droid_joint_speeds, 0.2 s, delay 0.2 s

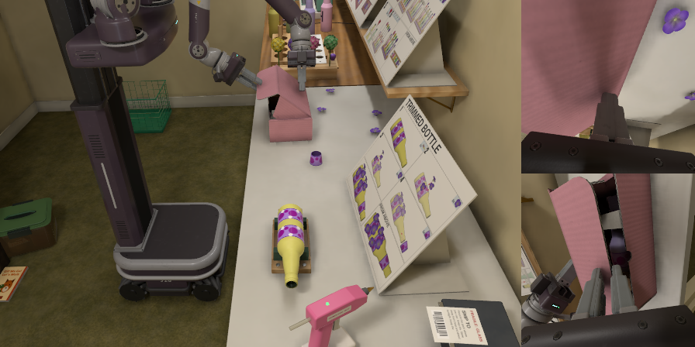R joints -47 43 53 94 41 -61 -82, 413 -5 153, 81 1 -59, -59 -1 -81, 14. L joints -7 66 38 31 44 50 -113, 567 10 129, 0 -54 -84, 100 2 -1, 0. Torso joints 830. Base. Camera 529 -1417 777, -7 82 -57, 100 5 -5

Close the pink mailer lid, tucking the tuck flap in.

[0.00, 0.00, 0.00, 0.00, 0.00, 0.00, 0.00, 0.86, 0.00, 0.02, -0.02, -0.01, -0.01, 0.01, 0.02, 1.00, 0.000, 0.000, 0.000, 0.00]
